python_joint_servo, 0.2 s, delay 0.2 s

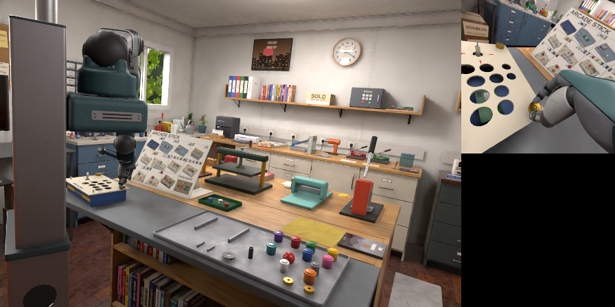R joints -65 70 119 -50 23, 224 415 76, -17 19 -97, 68 73 2, 7, tips 9 31 123, 16 61 125, 7 45 63. Torso joints 860. Base. Camera -138 -836 452, 58 80 -16, 82 -57 9
arm.servo_j([-1.134, 1.217, 2.084, -0.871, 0.398])
arm.gripper.move(0.007)
arm.move_thumb(0.009, 0.031, 0.123)
arm.move_index(0.016, 0.061, 0.125)
arm.move_middle(0.007, 0.045, 0.063)
torso.move(0.860)
base.move(0.000, 0.000, 0.000)

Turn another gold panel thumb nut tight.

arm.servo_j([-1.130, 1.209, 2.085, -0.858, 0.358])
arm.gripper.move(0.000)
arm.move_thumb(0.009, 0.030, 0.123)
arm.move_index(0.016, 0.062, 0.125)
